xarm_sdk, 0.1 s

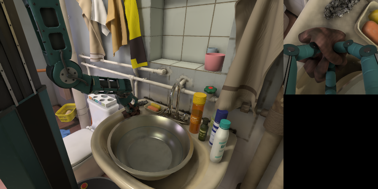R 282 304 135, 33 43 -84, 79 -61 0, 17, tips 0 -19 150, 14 8 149, -13 8 149. Base. Camera 331 -455 577, 1 91 -42, 100 -2 -1
arm.set_servo_cartesian([281.6, 303.6, 135.5, -179.9, -32.9, 52.3])
arm.set_gripper_position(97)
arm.move_thumb(0.0, -18.9, 149.9)
arm.move_index(13.8, 7.9, 148.6)
arm.move_middle(-13.2, 7.6, 148.6)
base.move(0.0, 0.0, 0.0)

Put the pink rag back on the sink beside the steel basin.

arm.set_servo_cartesian([279.0, 300.4, 155.9, -179.9, -32.9, 52.3])
arm.set_gripper_position(228)
arm.move_thumb(0.0, -33.4, 151.8)
arm.move_index(27.7, 15.9, 151.5)
arm.move_middle(-27.7, 15.7, 151.6)
